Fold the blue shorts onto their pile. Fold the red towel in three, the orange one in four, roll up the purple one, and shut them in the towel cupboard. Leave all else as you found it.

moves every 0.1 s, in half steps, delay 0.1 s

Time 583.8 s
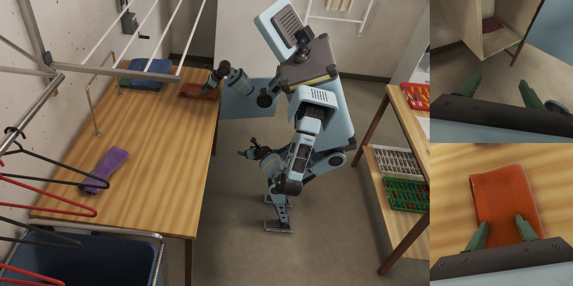C543 R499800678444583507512500599060e593796667 L565846605455556570584499554080e601790494

R503504499499500497503
R503504499
hold
hold
hold
R512504499
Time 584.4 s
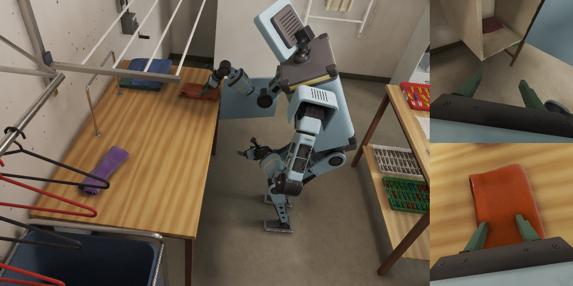C543 R500800678444583507512500599062e594796667 L565846605455556570584499554080e601790494

R521502497
R528502498
R529504496
R527504495501500498500
R526504497
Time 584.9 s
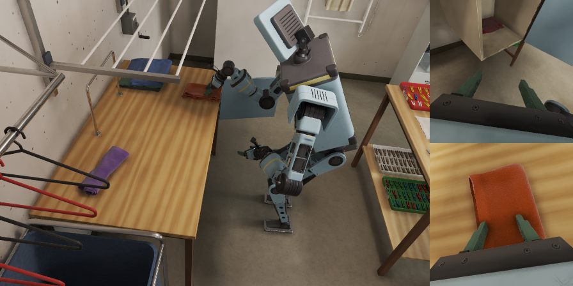C543 R505799678444583507512500599062e597798667 L565846605455556570584499554080e601790494

R526504497
R526504497
R527504495
R529504496
R529504496
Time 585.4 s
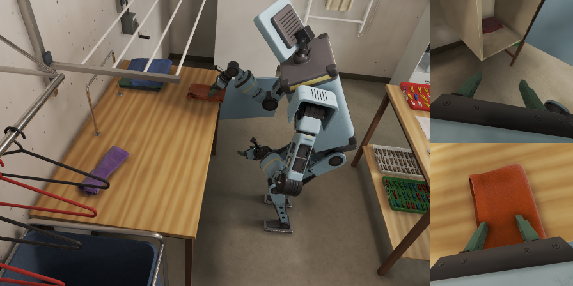C543 R512799677444583507512500599062e602800666 L565846605455556570584499554080e601790494

R526504497
R526504497
R526504497
R517504497
Re504502491
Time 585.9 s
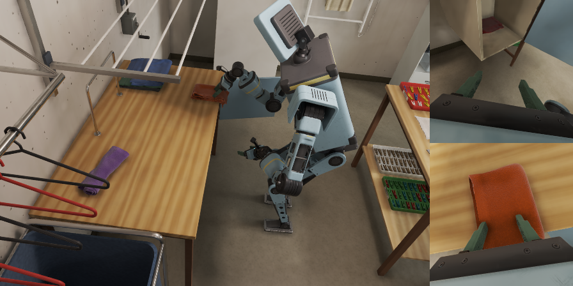C543 R518799676444583507512500599062e608802665 L565846605455556570584499554080e601790494

hold
hold
hold
hold
hold
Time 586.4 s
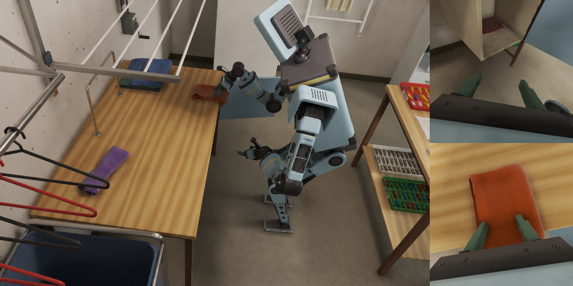C543 R519799676444583507512500599062e608802664 L565846605455556570584499554080e601790494

hold
hold
hold
hold
hold
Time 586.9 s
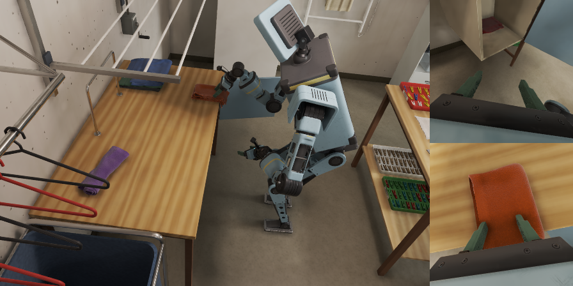C543 R519799676445583507512500599062e608802664 L565846605455556570584499554080e601790494

hold
hold
hold
hold
R507488499502494501500
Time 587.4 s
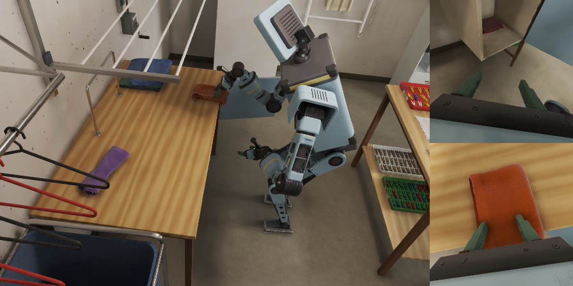C543 R519799676445583507512500599062e608802664 L565846605455556570584499554080e601790494

R513472500505488503504
R515464501505486503500
R513464500506486505500
R516476503509482509500
R520490505511476510500
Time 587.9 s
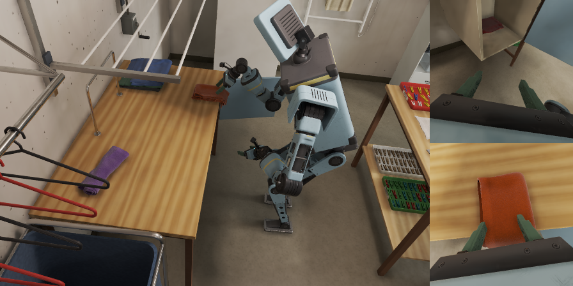C543 R522792676441581505501495600066e607802667 L565846605455556570584499554080e601790494

R522496506513472510500
R522496506513470510503
R521498508513472510500
R521498508513472510500
R522496506512472512500
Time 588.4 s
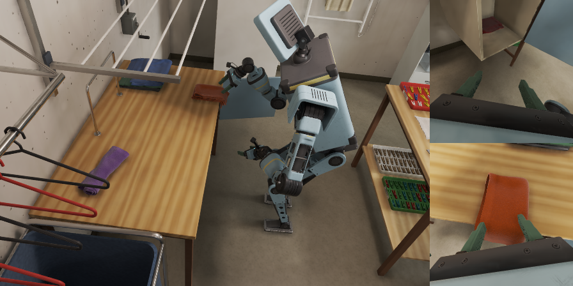C543 R528791678433574498477482596069e617804676 L565846605455556570584499554080e601790494

R523496507512472512500
R524498505513472510500
R522498506513472510503
R522498506513470510500
R523498507512472512500
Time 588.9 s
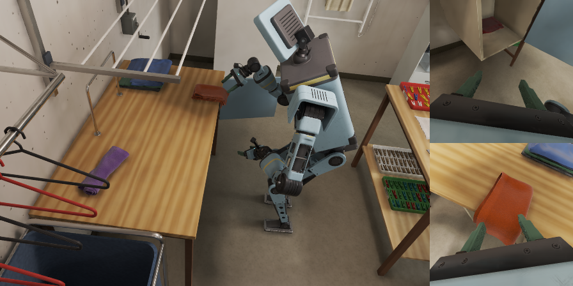C543 R534790679428568487455468583072e630803685 L565846605455556570584499554080e601790494

R522500504512476517500
R521504503515478520500e565494508
R518506504514480522500
R518506504513480524500
R520506505514480522500
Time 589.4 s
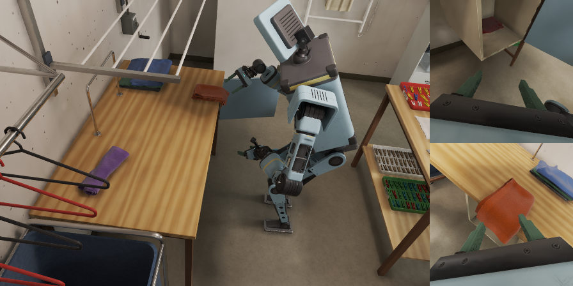C543 R539791680421557479445449567072e645801691 L565846605455556570584499554080e601790494

R521506503514478522503
R520506500511478523500
R519506502512480521500
R512504503507488512500
hold
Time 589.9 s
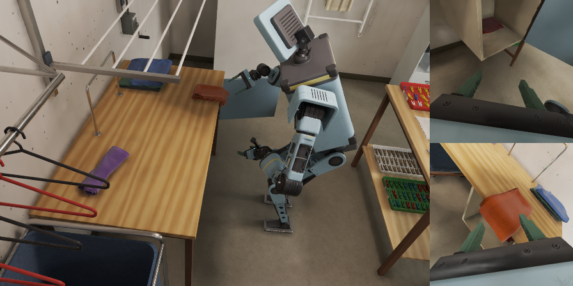C543 R545792681416544469446432549075e662795696 L565846605455556570584499554080e601790494

hold
R507502499506492512500
R515502501510486520500
R513502501507490514500e530464539
Re514460555
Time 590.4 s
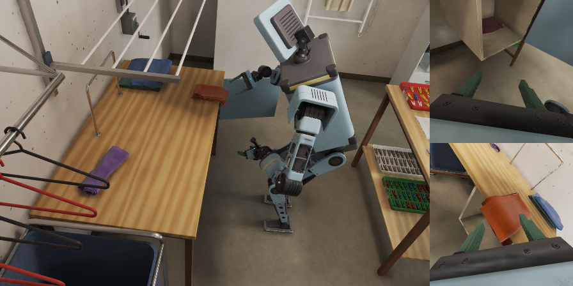C543 R547792681414538465450425542075e668791699 L565846605455556570584499554080e601790494

R500502500500500500500e505460560
Re501458558
Re497458554
Re494458550
Re491460547
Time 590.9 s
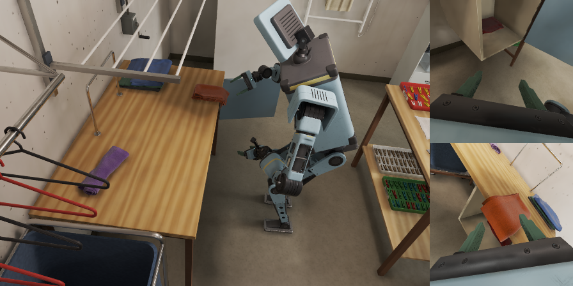C543 R547793681414537465450424542075e669780714 L565846605455556570584499554080e601790494

R500500500e490462544
R504500502505496504500e493452548
R513504501509488513500
R520506500512482521500
R521506503513480524500
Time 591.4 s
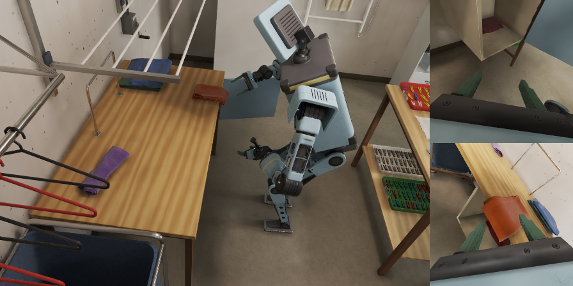C543 R549793681414533461453419535075e668767727 L565846605455556570584499554080e601790494

R517510501513482524500
R508518497513484524500
R503522495513488524500
R503522495510488525500
R504522495510488525500
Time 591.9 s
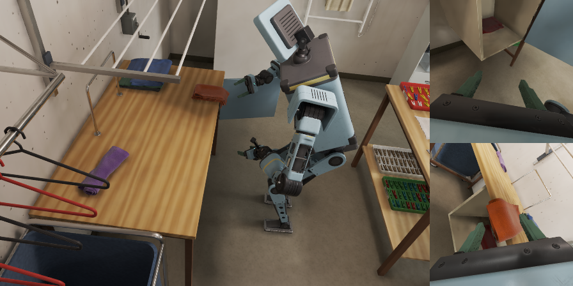C543 R552797681415520452468407518075e662753737 L565846605455556570584499554080e601790494

R503522495512488526500
R503522495512488526500
R504522495511488523500
R505524494511488523500
R505524494510488525500
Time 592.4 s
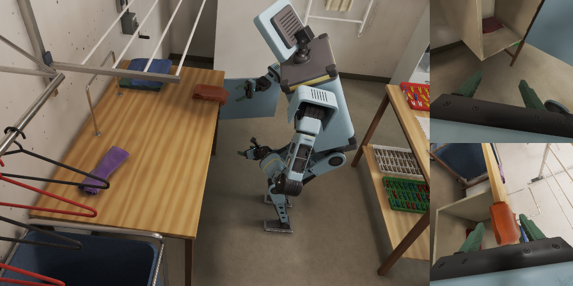C543 R554803679418506443489401505075e656755738 L565846605455556570584499554080e601790494

R503518495509492519500
R501508498505496509500
hold
hold
hold
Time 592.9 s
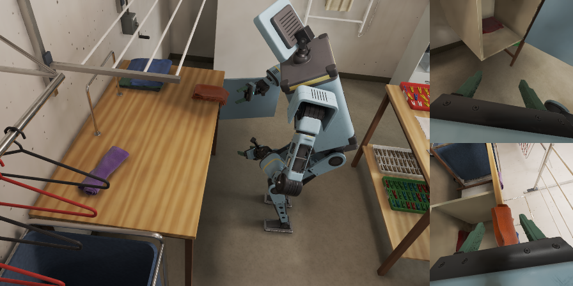C543 R554806678421499439501400500075e654760737 L565846605455556570584499554080e601790494

R487502499500508500509
R475504497501516498517
R469504496501520498500
R468504498500520500508
R468506498500520500500
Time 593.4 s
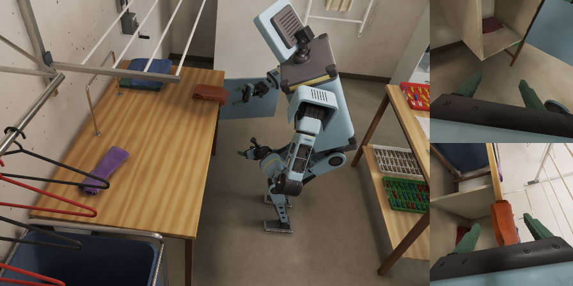C543 R549807677415500448500400500099e656766733 L565846605455556570584499554080e601790494

R468506498501520498500
R458502500498516499500
R449500500498512499500
R445500500500512500500
R445500500500512500500
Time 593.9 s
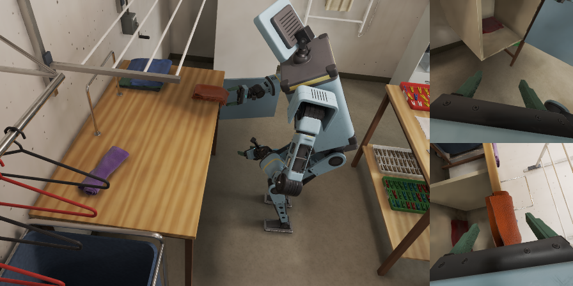C543 R537808677408500461500400500100e657779722 L565846605455556570584499554080e601790494

R445500500500510500500
R449500500501510498500
R469500501
R490500502500502500500
hold
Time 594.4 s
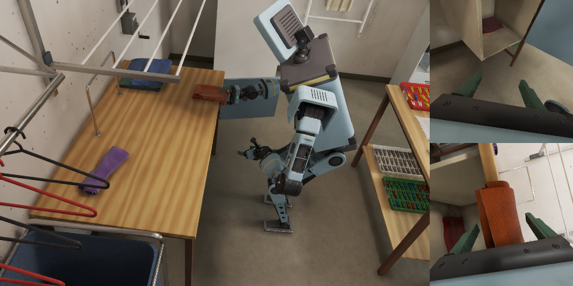C543 R525808677405501469499400500100e650788714 L565846605455556570584499554080e601790494

hold
R504496497500498500494
R508492497500496500489
R510492498500496500500
R510492498500496500495
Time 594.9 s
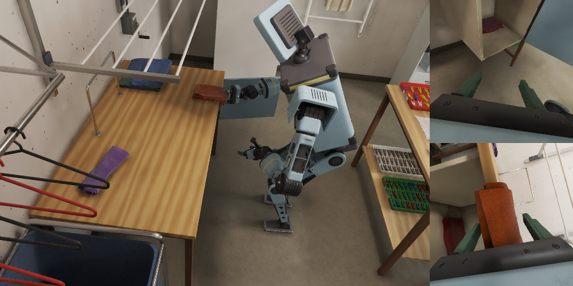C543 R527807677406500467500400500089e650787715 L565846605455556570584499554080e601790494

R508490497500496500500
R509490495500496500494
R511494496500494500500
R510496498500492500494
R510498498500492500500
